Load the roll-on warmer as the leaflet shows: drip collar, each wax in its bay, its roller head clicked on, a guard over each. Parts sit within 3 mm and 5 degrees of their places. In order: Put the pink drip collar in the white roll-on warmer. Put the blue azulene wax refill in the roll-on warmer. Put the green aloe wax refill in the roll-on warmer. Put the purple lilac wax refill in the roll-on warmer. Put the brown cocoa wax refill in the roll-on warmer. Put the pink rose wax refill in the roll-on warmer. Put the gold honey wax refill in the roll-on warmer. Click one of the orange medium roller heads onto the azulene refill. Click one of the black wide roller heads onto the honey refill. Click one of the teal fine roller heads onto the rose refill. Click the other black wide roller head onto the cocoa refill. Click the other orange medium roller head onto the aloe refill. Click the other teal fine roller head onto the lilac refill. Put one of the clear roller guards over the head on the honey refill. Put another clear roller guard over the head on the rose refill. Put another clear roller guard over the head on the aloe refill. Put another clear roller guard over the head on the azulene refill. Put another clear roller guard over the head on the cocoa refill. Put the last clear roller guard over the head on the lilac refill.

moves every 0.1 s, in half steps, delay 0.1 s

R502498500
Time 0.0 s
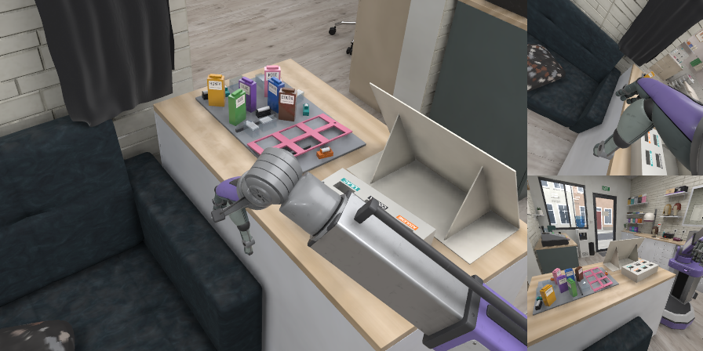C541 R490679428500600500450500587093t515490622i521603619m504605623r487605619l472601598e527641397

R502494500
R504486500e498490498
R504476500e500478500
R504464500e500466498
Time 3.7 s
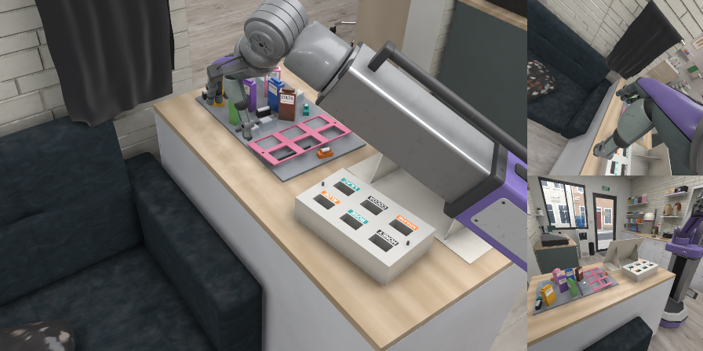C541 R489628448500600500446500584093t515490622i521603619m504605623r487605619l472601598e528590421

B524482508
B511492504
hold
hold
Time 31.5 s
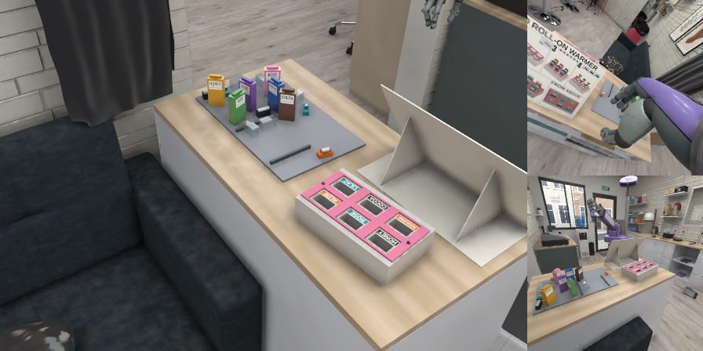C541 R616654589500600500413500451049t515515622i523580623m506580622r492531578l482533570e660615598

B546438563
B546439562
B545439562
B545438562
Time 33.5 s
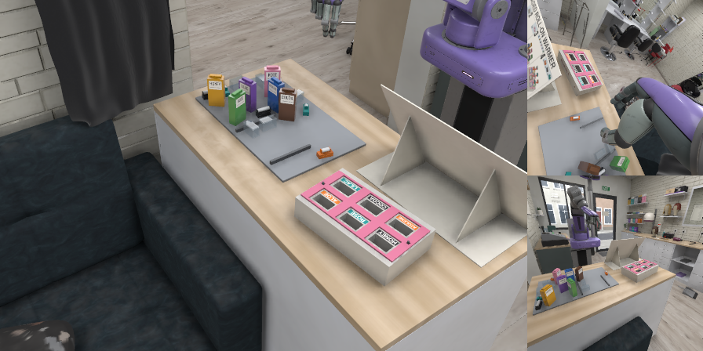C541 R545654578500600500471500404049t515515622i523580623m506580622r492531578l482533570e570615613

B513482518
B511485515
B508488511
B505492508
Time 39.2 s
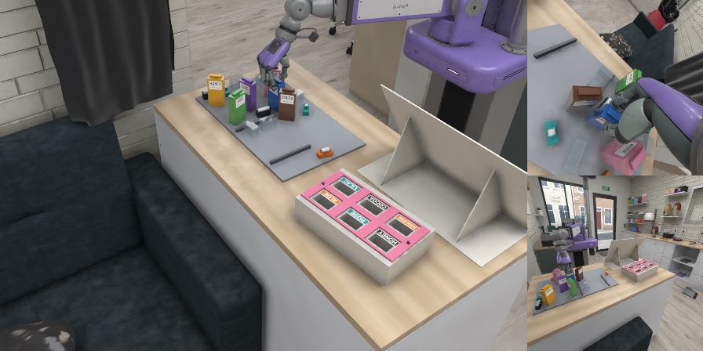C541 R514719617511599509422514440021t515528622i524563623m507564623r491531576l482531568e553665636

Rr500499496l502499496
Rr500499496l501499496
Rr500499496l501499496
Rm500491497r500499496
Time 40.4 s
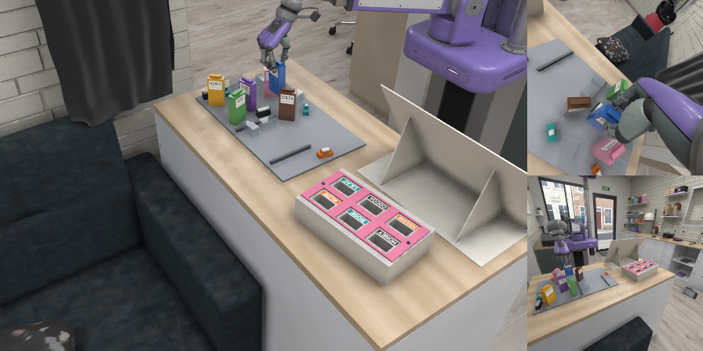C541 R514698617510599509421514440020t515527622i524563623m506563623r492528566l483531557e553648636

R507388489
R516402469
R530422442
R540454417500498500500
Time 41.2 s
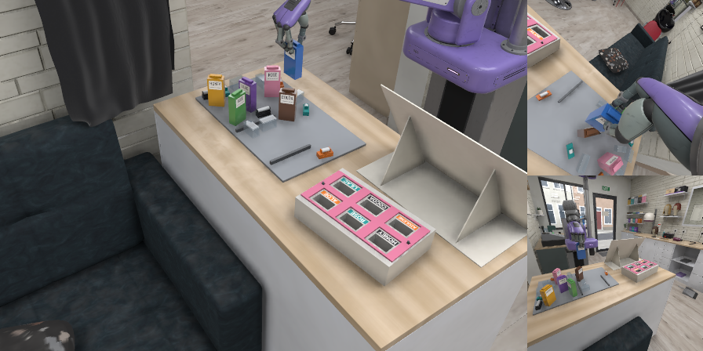C541 R527677590509599510422513439020t516527622i524563623m506563623r492528565l483530556e564632615

R549514400500498500500
R549514400
R549512400500498502500
R549512400500498502500
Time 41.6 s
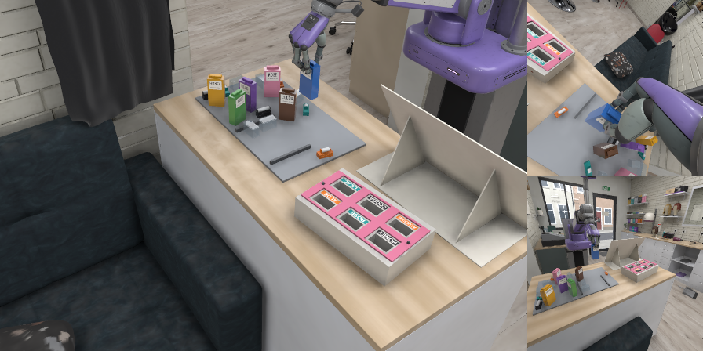C541 R537680569508599511422513438020t516527622i524563623m506563623r492528565l483530556e572634598

R549512402
R549514400500498500500
R549514400
R547512402500498502500
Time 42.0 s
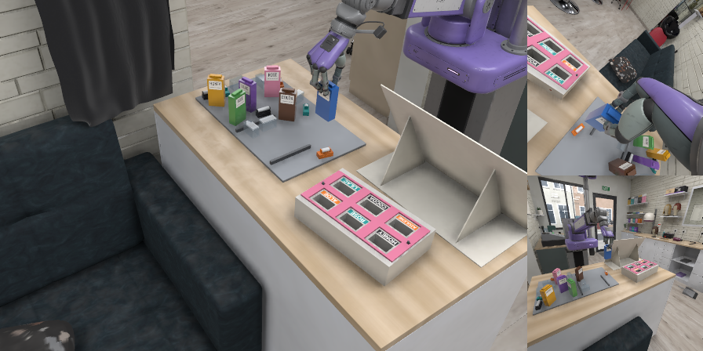C541 R547683549507599512423513437020t516527622i524563623m506563623r492528565l483530556e580636580

R549512402
R549512402
R549512400500498500500
R549512400
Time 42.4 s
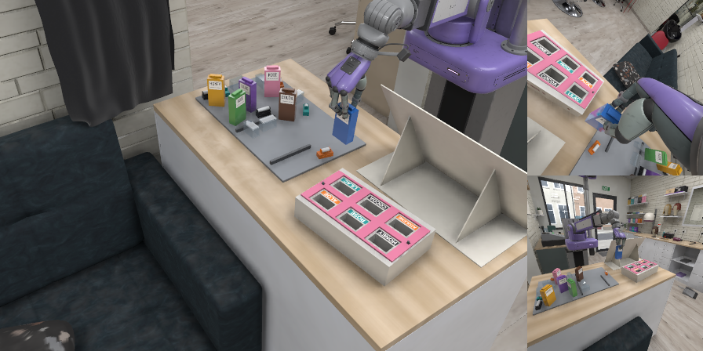C541 R556686530506599513423513437020t516527622i524563623m506563623r492528565l483530556e585638567

R547512402500498502500
R549512402
R549512402
R549512402500498500500
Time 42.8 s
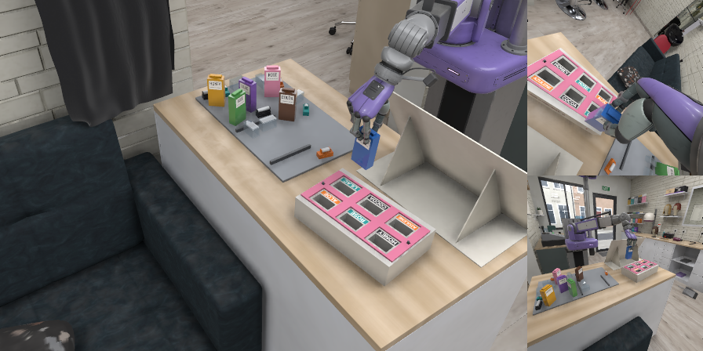C541 R568690507505599514424513436020t516527622i524563623m506563623r492528565l483530556e595641543

R547512402
R547510402500498502500
R549512402498498502500
R548516406498498502500
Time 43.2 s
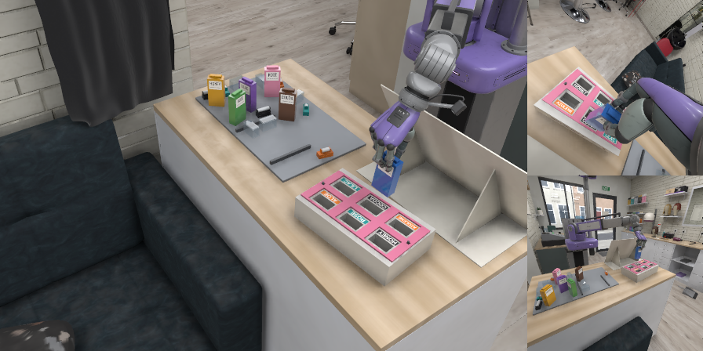C541 R577693486504599515425512436020t516527622i524563623m506563623r492528565l483530556e603643523

R544522413
R532528436500498500500
R518534467
R507528489
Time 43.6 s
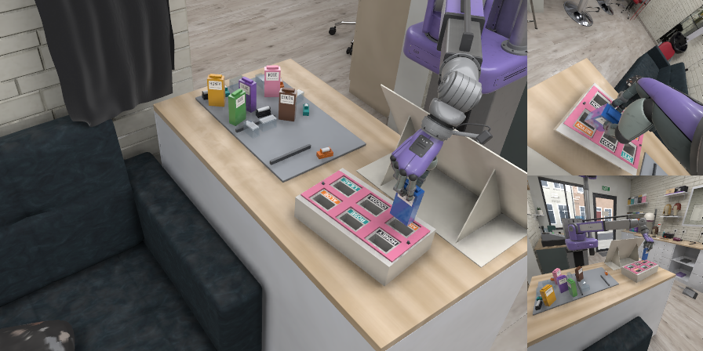C541 R584699472503599515425512435020t516527622i524563623m506563623r492528565l483530556e608648510

hold
hold
hold
hold
hold
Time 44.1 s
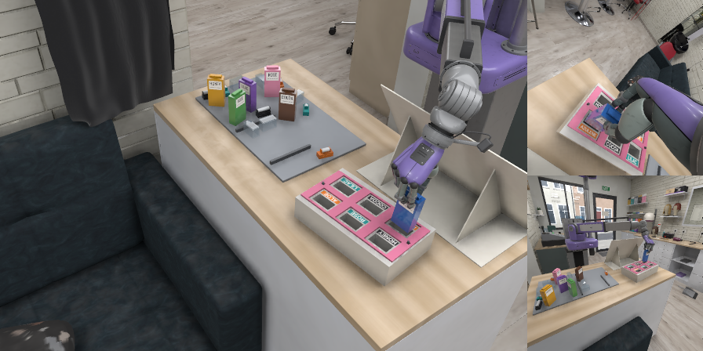C541 R585701472503599515425512435020t516527622i524563623m506563623r492528565l483530556e608650510

R498496504
R498496506
hold
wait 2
R500502502500500502500
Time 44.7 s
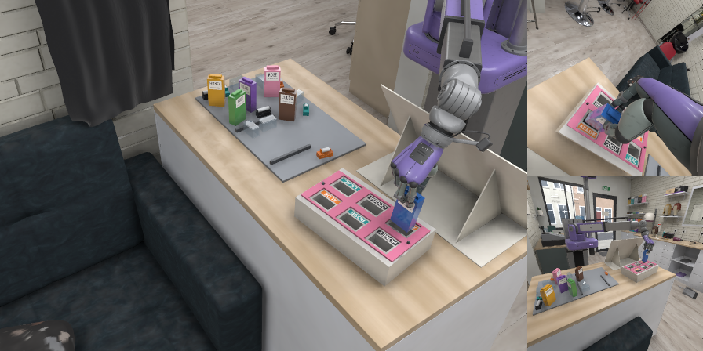C541 R584701472503599515425512435020t516527622i524563623m506563623r492528565l483530556e608650510

R500508504
R500512504500500502500
R500510502t500516495r500501498
R504506500
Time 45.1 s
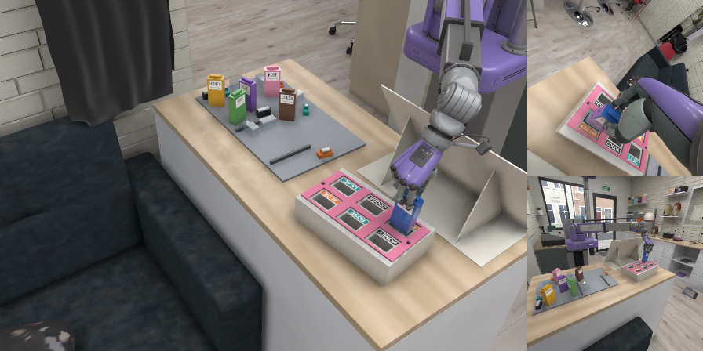C541 R584703472502599515425511435020t516527622i524563623m506563623r492528565l483530556e608651510

R504502498
R502502502
R498504504496500498500
R495506510494500494500
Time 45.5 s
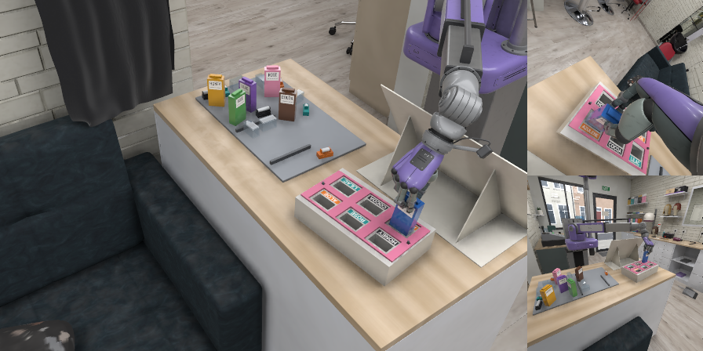C541 R585705472502599514425511435020t515527622i524563623m506563623r492529564l483531556e609653510

R493508513491500493500
R495504510
hold
hold
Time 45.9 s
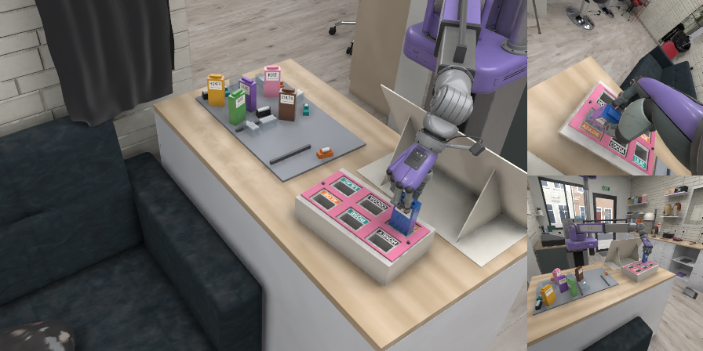C541 R584706473506599511426511434020t515527622i524563623m506563623r492529564l483531556e607654513

R498512504498502498500
R496526506496504496500
R496538506496502496500
R498540504
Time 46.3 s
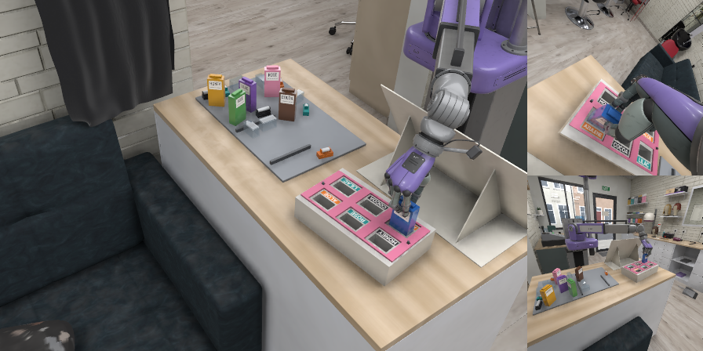C541 R583711473508599509425511435020t515527622i524563623m506563623r492529564l483531556e606659514

R500534502
R500522502t502516495
R500512502
R500506504t502512497i499493499m500493498l500500501
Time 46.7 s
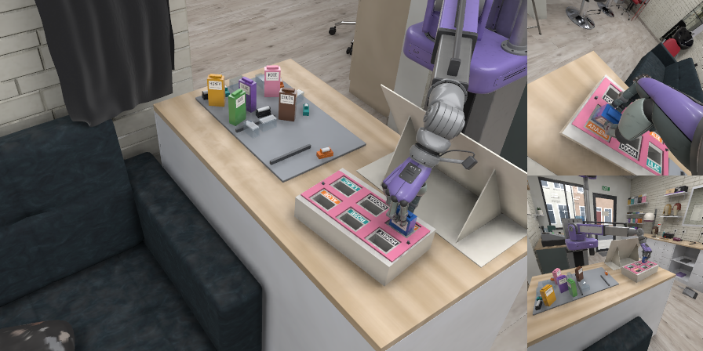C541 R583717473508599508425511435020t515527622i524563623m506563623r492529564l483531556e605664514

Rt500504499i500498499m500498499r500500499
Rt499500500i500501500m500501500r500500501l501500500
R500498502t499500500r500500501l501500500
Rt500499500i500501500m500501500r500500499
Ri500501500m500501500r500500499
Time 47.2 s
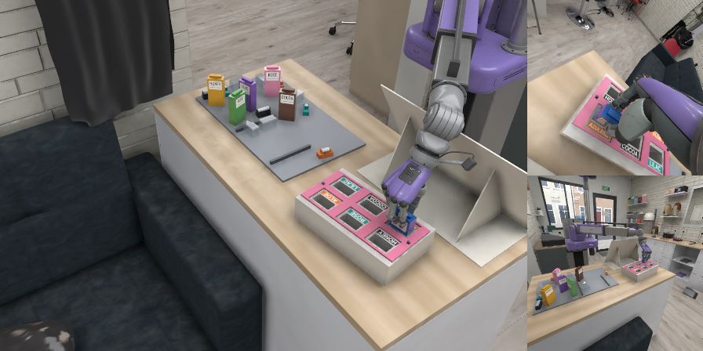C541 R583718473508599508425511435024t515525622i524565623m506565624r492529565l483530556e606664514

Rt500497500i500503500m500503500
Rt500494500i500508500m500508500r500500503l499500504
Ri500509500m500508500r499501507l499500505
Ri500506499m500506499r499501505l499501510
Rt500500499r499502508l500501507
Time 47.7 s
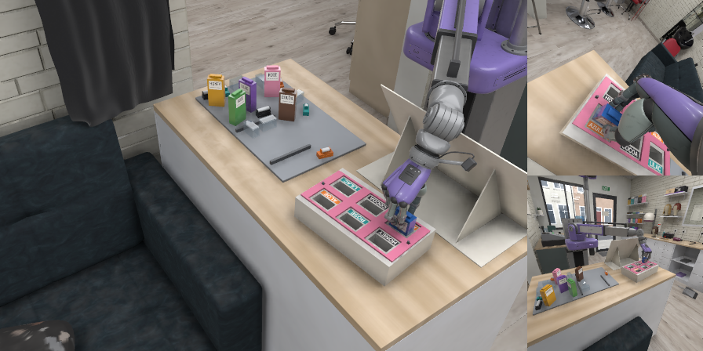C541 R583718473508599508425511435036t515521622i524572624m506572624r492529568l483530559e606664514

Rt500501500r500501503l500501503
R498494502r500501503l501500504
R498480504500502500500r500501503l500500504
R495464510t500499500i500502500m500502500
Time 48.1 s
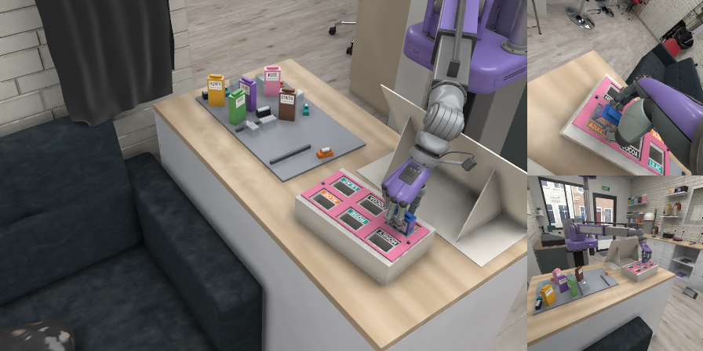C541 R583717473508599508425511435038t515521622i524574623m506574623r492531575l482531567e605663514

R480452531500508500500r500500502l500501502
R460448553498516500500l500501502
R445464574500522500500
R436484585500526498500
